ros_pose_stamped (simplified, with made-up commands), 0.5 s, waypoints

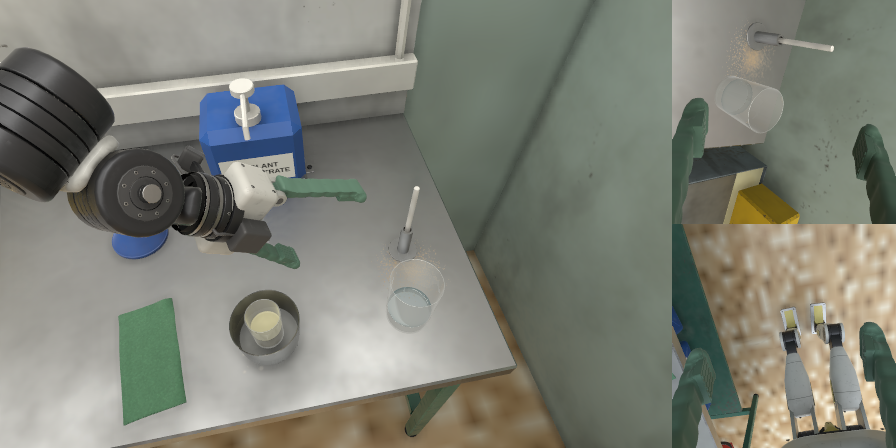R 427 77 398, 0 0 -100, 0 -100 0, 124. L 538 589 282, 69 23 -68, 67 13 73, 124. Camera 500 270 717, 11 59 -80, 98 -19 -1
right_pose: {position: {x: 0.4267, y: 0.0769, z: 0.3979}, orientation: {x: -1.000, y: 0.000, z: 0.000, w: 0.000}}
right_gripper: {position: 0.1240}
left_pose: {position: {x: 0.5376, y: 0.5889, z: 0.2818}, orientation: {x: 0.569, y: 0.719, z: 0.334, w: 0.218}}
left_gripper: {position: 0.1240}

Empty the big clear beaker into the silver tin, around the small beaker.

right_pose: {position: {x: 0.4267, y: 0.0768, z: 0.3978}, orientation: {x: -1.000, y: 0.000, z: 0.000, w: 0.000}}
left_pose: {position: {x: 0.5730, y: 0.5620, z: 0.2318}, orientation: {x: 0.632, y: 0.585, z: 0.484, w: 0.152}}
